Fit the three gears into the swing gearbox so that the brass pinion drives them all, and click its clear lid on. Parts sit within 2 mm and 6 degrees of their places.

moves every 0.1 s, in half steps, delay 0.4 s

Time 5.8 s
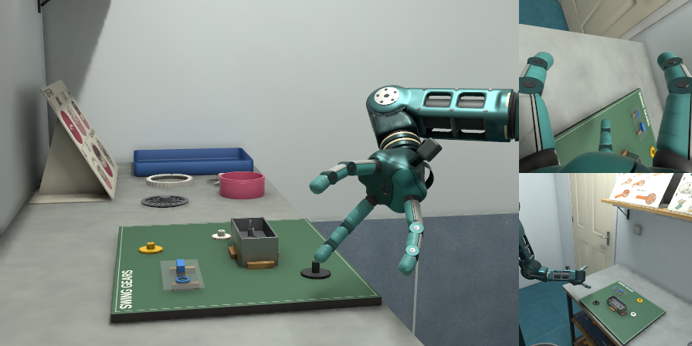C510 R530557460440552439420471553148t500416653i573542653m427542653e608512475

hold
R499498497499502497500t500506500i495497500m505497500
R500496491497504496500t500512500i490494500m510494500
R499490479497510492500t500511500i490494500m510494500
R498482468495518487500t500508500i491495500m509495500
R494476457491524482500t500506500i491495500m509495500
R495474451488526479500t500505500i491495500m509495500
R494472448489526477500t500506500i491495500m509495500
R494472446489528477500t500507500i491495500m509495500
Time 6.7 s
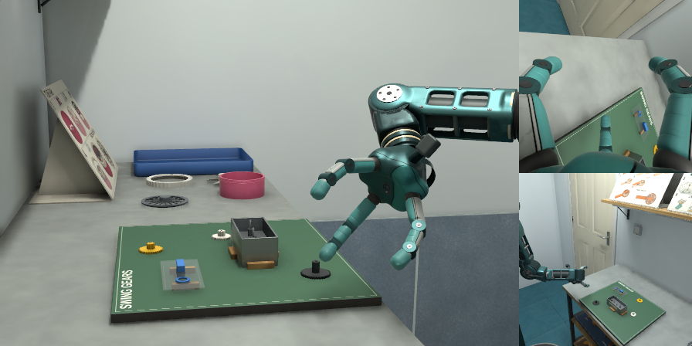C510 R530555457439554442423477559125t500429653i561535653m439535653e611512473

R494472446488528479500t500508500i490494500m510494500
R495472449488528479500t500508500i490494500m510494500
R495470449489528477500t500508500i490494500m510494500
R494472448487528476500t500508500i490494500m510494500
R494472448486528478500t500508500i489494500m511494500
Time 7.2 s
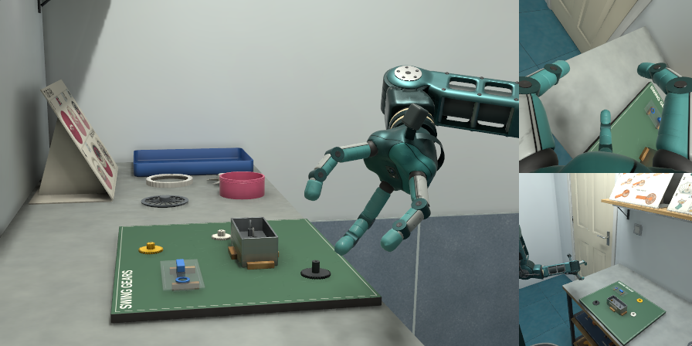C510 R528549445438561451435496576099t500438653i548528653m452528653e616513470

R494472448488528479500t500510500i489494500m511494500
R494470446489528477500t500512500i489493500m511494500
R494470446489528477500t500512500i489493500m511493500
R494472448489528477500t500513499i488493499m512493499
R494472448489528477500t500513499i493496499m507496499
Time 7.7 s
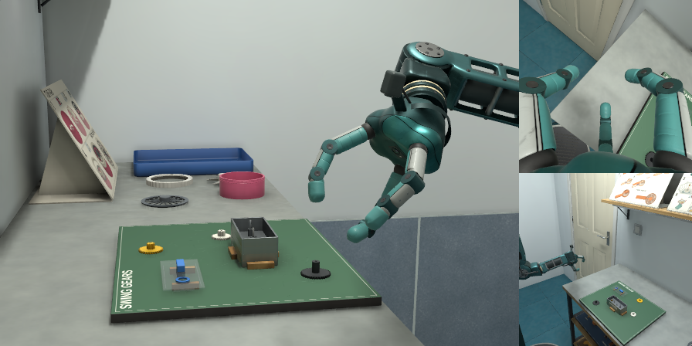C510 R526541430440570461460517590062t500453653i531518653m469518653e619513468

R492472447488530479500t500513500i495497500m505497500
R492470447488530479500t500512500i497498500m504498500
R494470448487528476500t500501499i498499499m502499499
R494470448487528476500t500507496i488493494m512493494
R494472448489528477500t500503500i499499500m501500500
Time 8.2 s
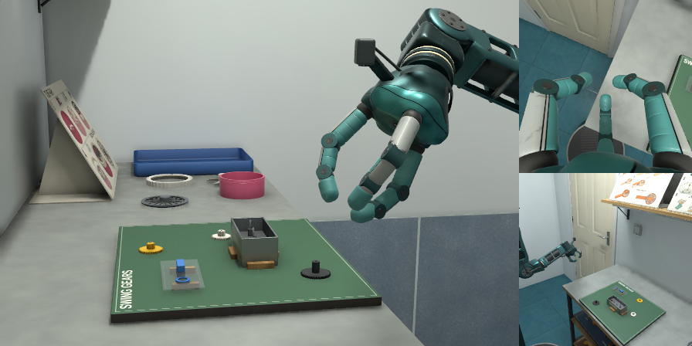C510 R525534417447578469490531595028t500474652i517510652m483510652e615513466

R494472448489528477500t500502502
R495474451488526479500t500500502
R495476455489524481500t500503499i495497498m505497498
R495480464492520485500t500502500i501501501m499500501
R496486476494514488500i502501501m498501501
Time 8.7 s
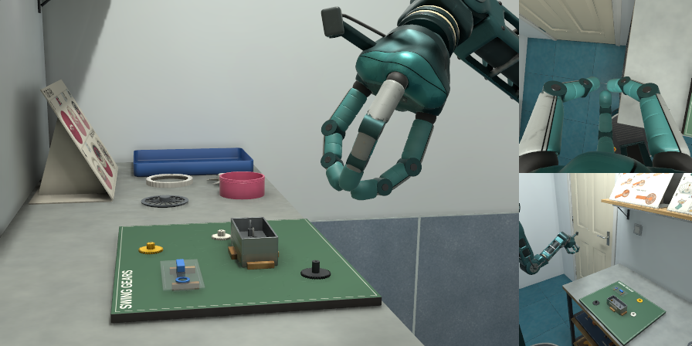C510 R523528405455585473518539591013t500482651i511506651m489507651e609512462

R499494488
R502498496
R500500500500500500500
R500500500
R500500500
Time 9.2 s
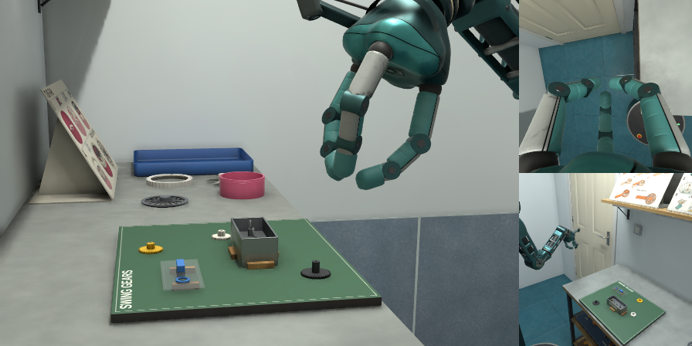C510 R522523396463589473539541582015t500483652i514508652m486508652e601510455

B500500498
B500500491
B500500482
B500500472
R499500502 B500500463
R498500504 B500500455
B500500447
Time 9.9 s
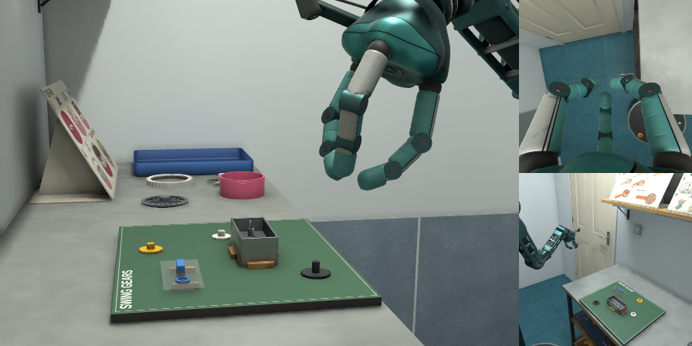C510 R521523396463589474540541582017t500483652i514508653m485508653e601509455

B500500440
B500500433
B500500428
R499500502500502500500 B500500423
B500500419
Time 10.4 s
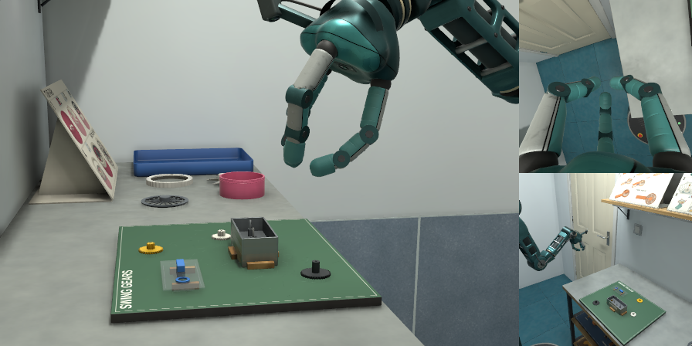C510 R511523414459589479550541576017t500483652i514508653m485508653e598509461

B500500416
B500500414
B500500413
B500500413
B500500414
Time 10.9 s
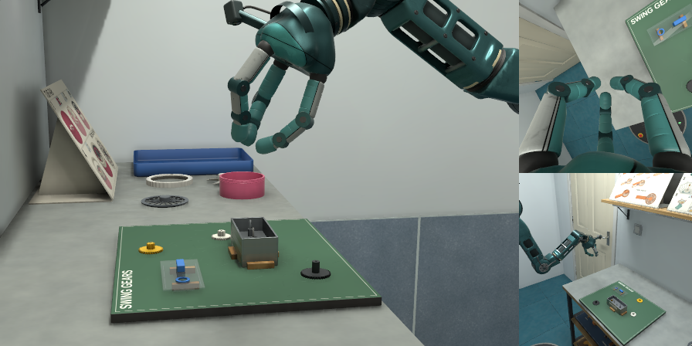C510 R498523449455589491569541560017t500483652i514508653m485508653e594509472

B500500416
B500500419
B500500423
B500500429
B500500435
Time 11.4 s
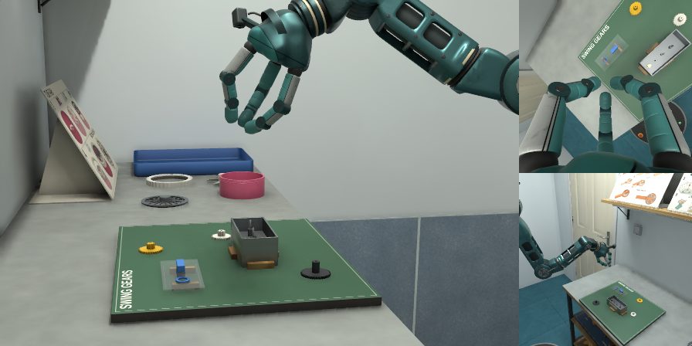C510 R496523494454589505584541536017t500483652i514508653m485508653e594509486

B500500441
B500500448
R499500497 B500500456
B500500466
B500500475
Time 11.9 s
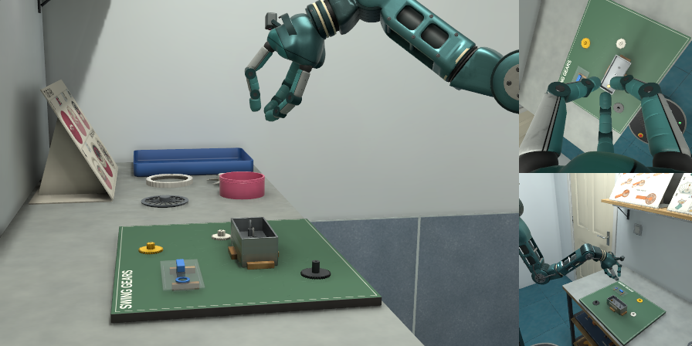C510 R505523531457589517590541512017t500483652i514508653m485508653e598509498

B500500483
R499500497500498500500
B508500503
B523500514
B539501523
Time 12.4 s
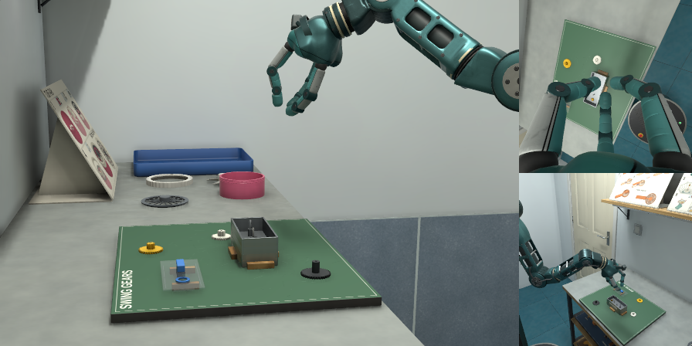C510 R514523551460589523591541498017t500483652i514508653m485508653e601509504

R487506505 B549501528
B550501528
B541501522
B526500515
R516492494
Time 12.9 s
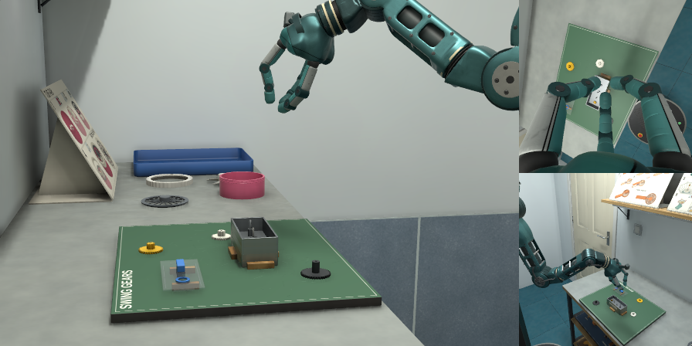C510 R504522551459589521591542503017t500483652i514508653m485508653e588509508

hold
hold
hold
hold
hold
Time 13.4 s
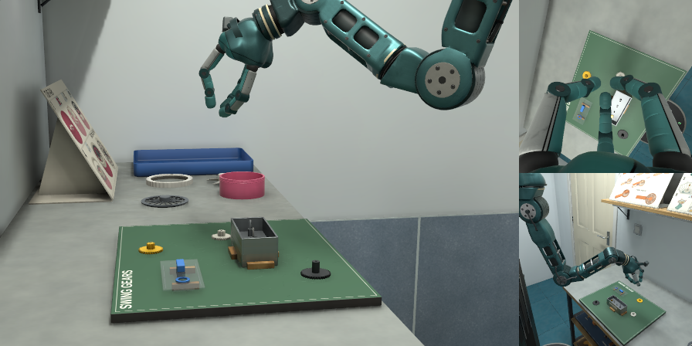C510 R485523551459589519591541507017t500483652i514508653m485508653e576509512

R498500499
hold
hold
hold
hold
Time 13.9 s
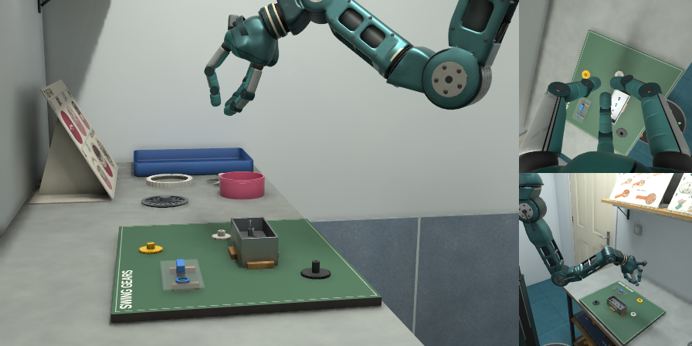C510 R486523551458589519591541507017t500483652i514508653m485508653e577509512

R497508501e500506500
R500520500e500518500
R503532499e500534500
R503544499e500544500
R500554500e503548499
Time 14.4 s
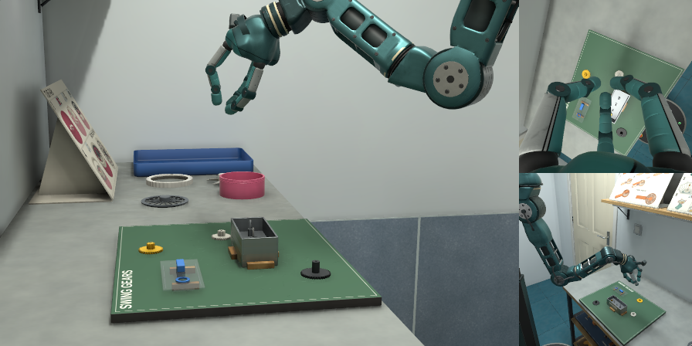C510 R486523551458589519591541507017t500483652i514508653m485508653e577510512

R497556501e503546499
R497552501e503544499
R500542500e500542500
R503540499e500542500
R500540500e500542500
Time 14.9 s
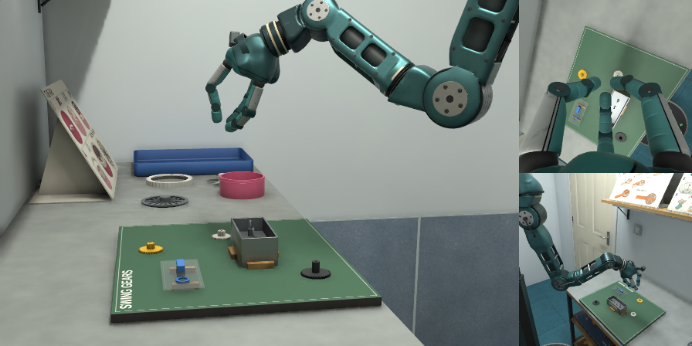C510 R486532551458589519591541507017t500483652i514508653m485508653e577518512

R500540500e500542500
R500542500e500542500
R500542500e500542500
R500542500e500542500
R500538500e497542501
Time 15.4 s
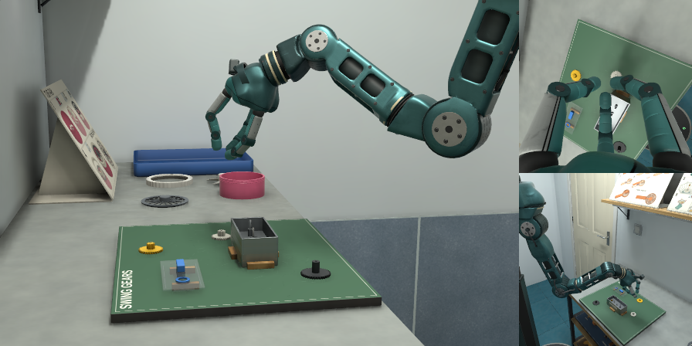C510 R486545551458589519591541507017t500483652i514508653m485508653e577531512

R500532500e495542502
R500518500e494530504
hold
hold
hold
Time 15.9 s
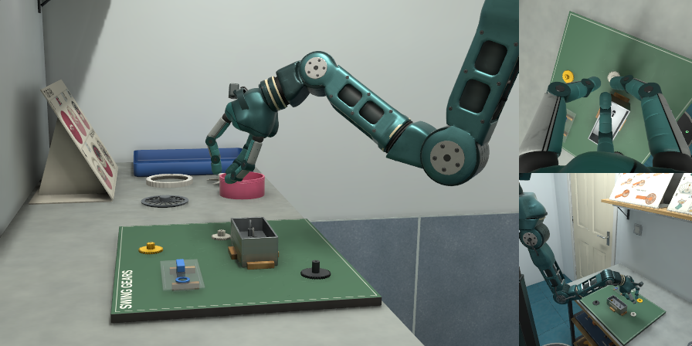C510 R486555551458589519591541507017t500483652i514508653m485508653e577540512

hold
hold
R498504499499498497500
R497508501500494496500
R497514501500488491500
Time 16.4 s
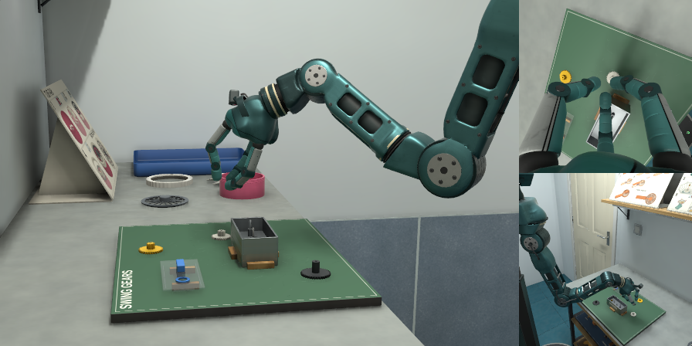C510 R486557551458589519591541507017t500483652i514508653m485508653e577544512

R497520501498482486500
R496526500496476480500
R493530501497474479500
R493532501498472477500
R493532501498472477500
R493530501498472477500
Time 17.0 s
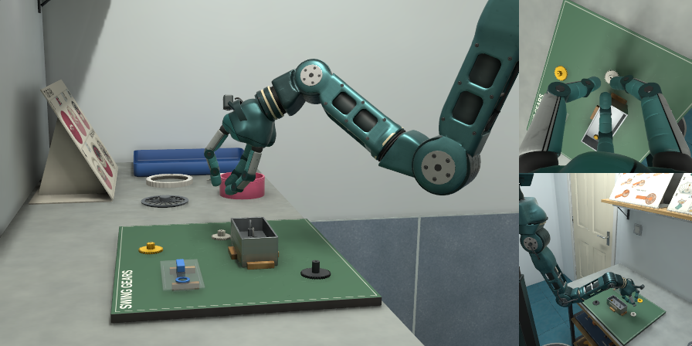C510 R486560551463591515592535514017t500483652i514508653m485508653e574543514

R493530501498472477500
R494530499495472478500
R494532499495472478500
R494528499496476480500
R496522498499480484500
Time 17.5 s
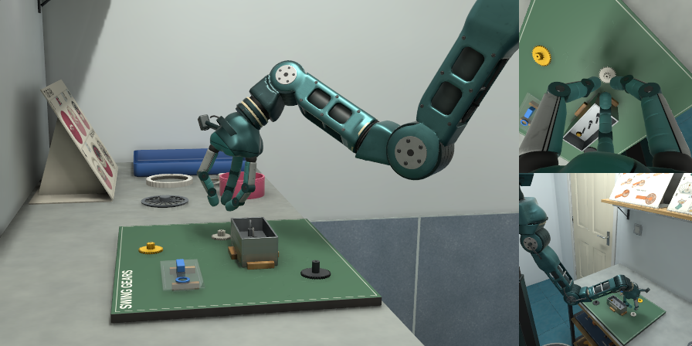C510 R484569551481598505591515539017t500483652i514508653m485508653e563536522

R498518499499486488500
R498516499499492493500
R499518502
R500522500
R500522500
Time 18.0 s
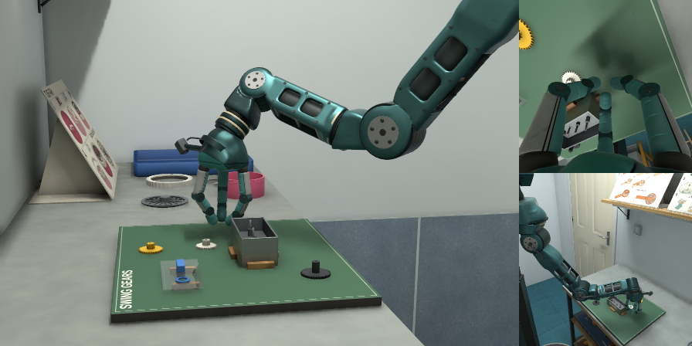C510 R483575550497600500583502556017t500483652i514508653m485508653e555531526

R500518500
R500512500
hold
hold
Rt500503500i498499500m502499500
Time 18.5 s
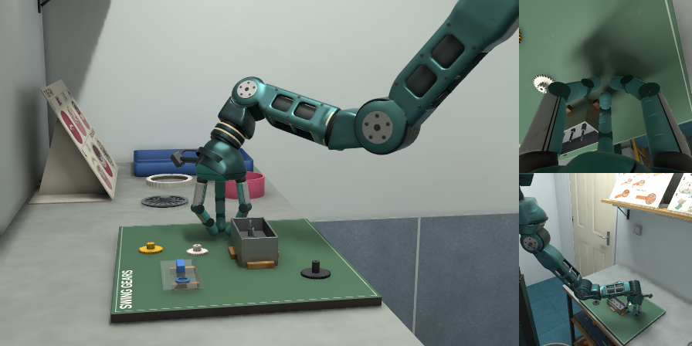C510 R483581550500600500581500559017t500483652i514508653m485508653e554529527

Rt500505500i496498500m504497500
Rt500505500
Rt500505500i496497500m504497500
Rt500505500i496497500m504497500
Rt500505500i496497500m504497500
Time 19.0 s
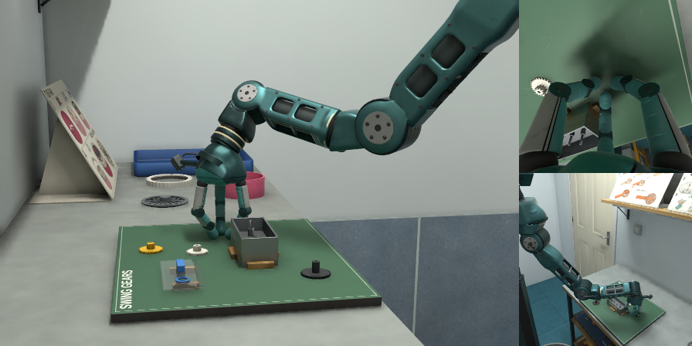C510 R483582550500600500581500559014t500485652i513508652m486508653e554530527

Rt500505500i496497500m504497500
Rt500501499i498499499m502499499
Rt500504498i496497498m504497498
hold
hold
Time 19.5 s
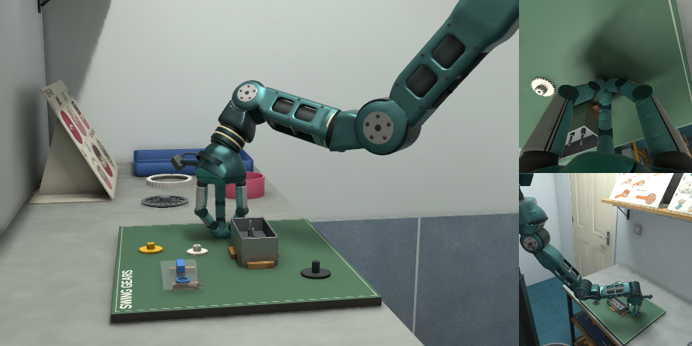C510 R483581550500600500581500559000t500492653i508504653m492504653e554530527

R500492500t500503498i497498498m503498498
R500480500t500498499i501501499m499501499
R498456499t500493500i506503500m494503500
R498440495501500503500t500491500i507504500m493504500
R498442481504500511500
R497460465506500520500t500497500
R495478451506500529500
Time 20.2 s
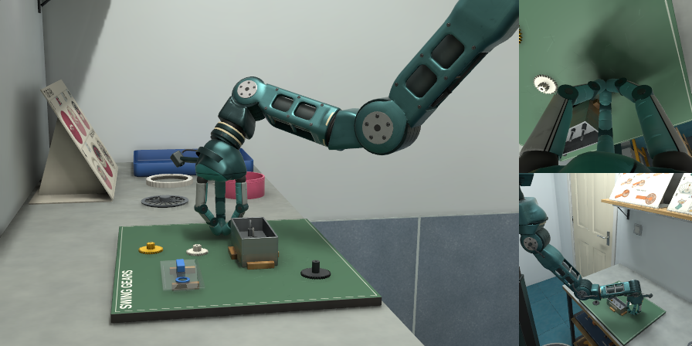C510 R483579550500600500581500559002t500491652i508505652m492505652e554530527

R493492446507500532500
R491504440506500534500
R490510438506500534500
R491514440505500531500
R492514447505500527500
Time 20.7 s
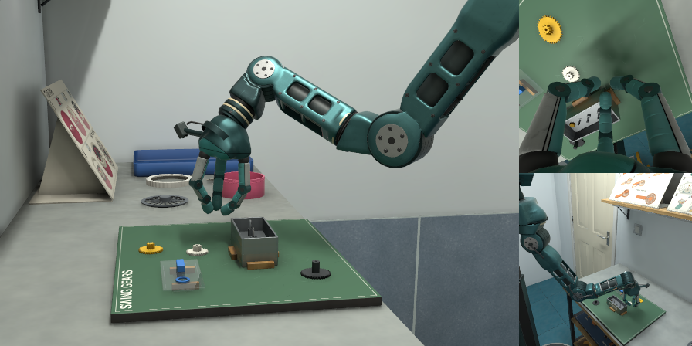C510 R481568541481598505580513559017t500483653i514508653m486508653e561536520

R494512462504500520500
R497508479503500512500
R500504491
hold
hold
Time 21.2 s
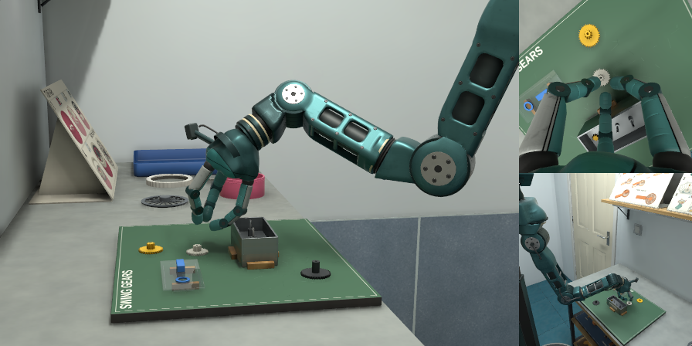C510 R478570528457590510575529560017t500483653i515508653m485508653e574543509

hold
R498502499500500496500
R496504500498500490500
R490508502495500482500
R489510504493502472500
R488512503492502465500
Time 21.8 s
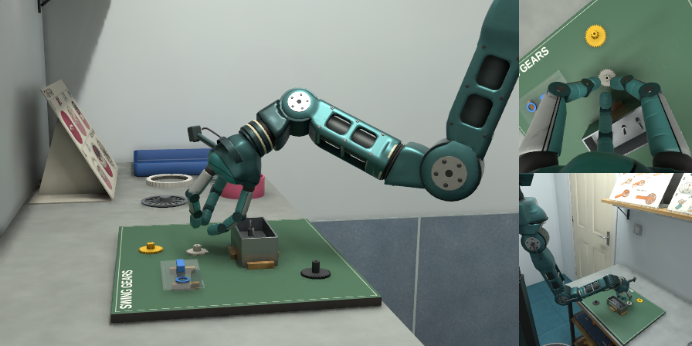C510 R478571526455589510574530560017t500483653i515508653m485508653e576544508

R485512504491500463500
R485512504493500463500
R488512503492500465500
R490512502493502472500
R495510502495502482500
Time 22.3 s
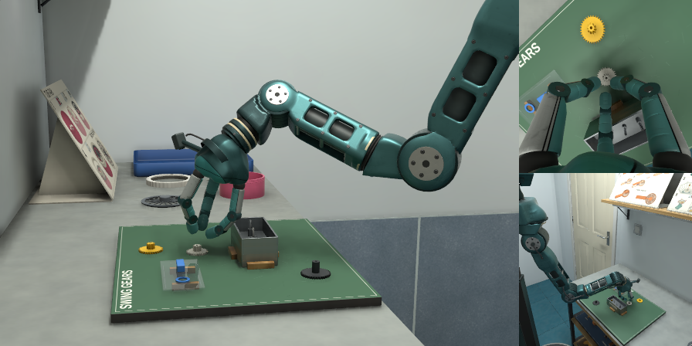C510 R477573527473596506579519559017t500483653i515508653m485508653e566540511

R497516501
R500520500
R500524500
R500520500
R500512500
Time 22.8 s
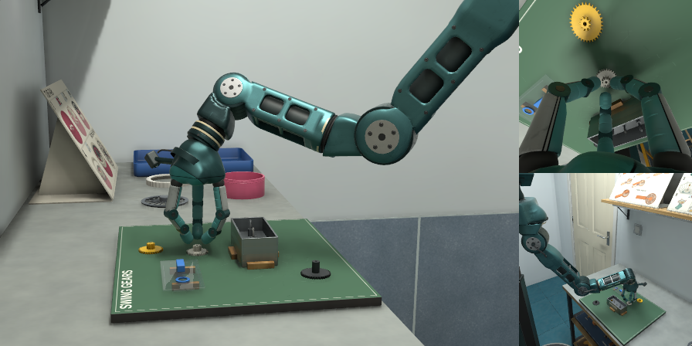C510 R474577527500600500582500557017t500483653i515508653m485508653e550531516

hold
hold
Rt500503500i498499500m502499500
Rt500505500i496498500m504498500
Rt500501500
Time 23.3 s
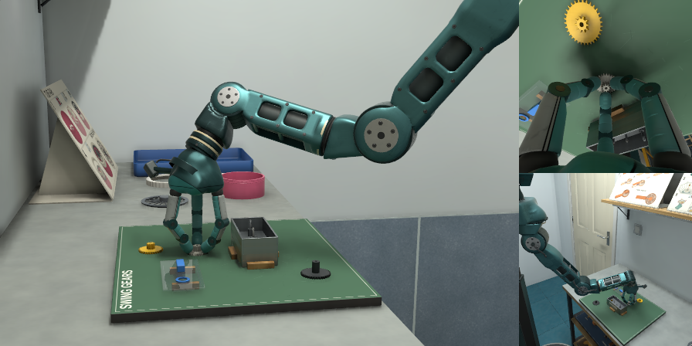C510 R474581527499600500582500557016t500483653i514508652m486508652e551531516

Ri501500500m504498500
Rt500504498i497498498m502499498
hold
hold
R502508501m502499499
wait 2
R502500501
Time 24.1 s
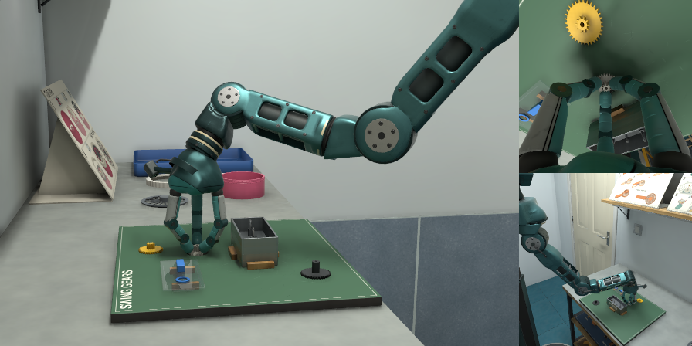C510 R474581527499600500582501557013t500485653i513508652m488507652e551531516

R502488501
R502468501501500498500
R507446499
R528434491500498500500
R552434483
R576458476
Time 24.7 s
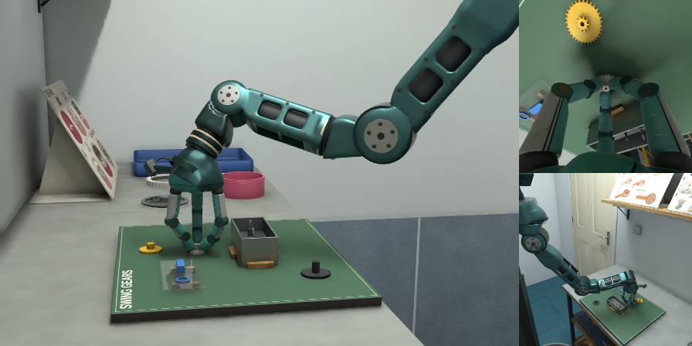C510 R474578527500600500582500557012t500487652i513507652m488507652e551531516

R586484472499498497500
R583502475
R567504481
R544504486501498498500
R527502491
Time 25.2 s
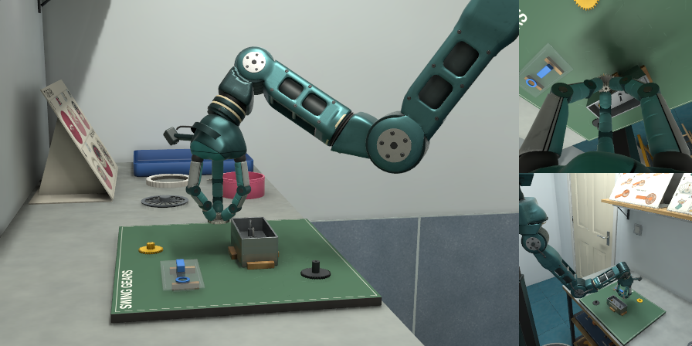C510 R486566524499600500581501558012t500487652i513507652m488507652e556535514

R512502494
R504502500498500499500
R500500500
R500500500
hold
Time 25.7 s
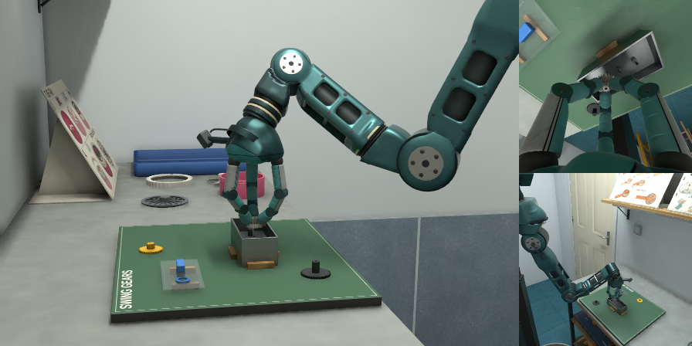C510 R499566520500600501580500559012t500487652i513507652m488507652e568541510

R500504500500498500500
R499508502
R501510503500496500500
R501510503501496503500
R502510501501496503500
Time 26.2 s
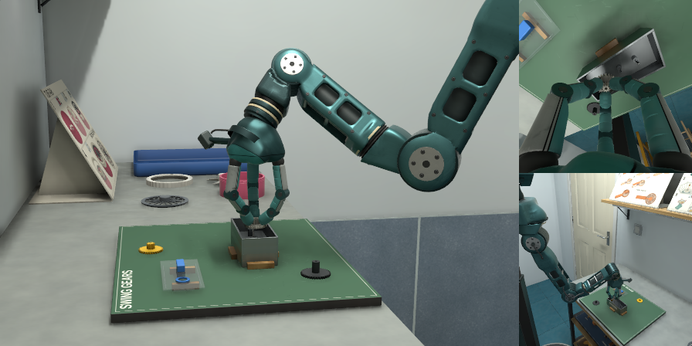C510 R499566519500600500580500560012t500487652i513507652m488507652e567541511

R502510501499496502500
R500510500
R500510500
R500510500
R500510500
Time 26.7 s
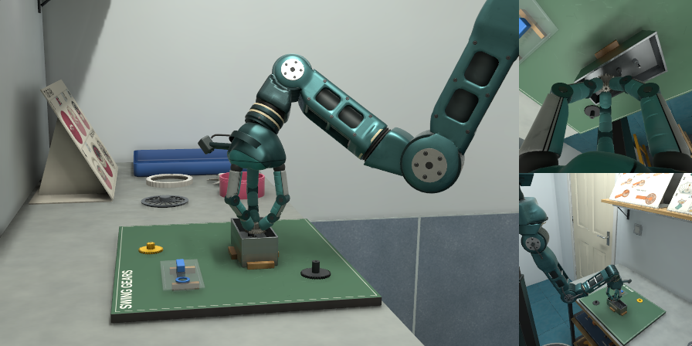C510 R499569520499600500578501562012t500487652i513507652m488507652e569541510

R500510500
R500510500t500501500i496499499m503499499
hold
Ri497500499m503499499
hold
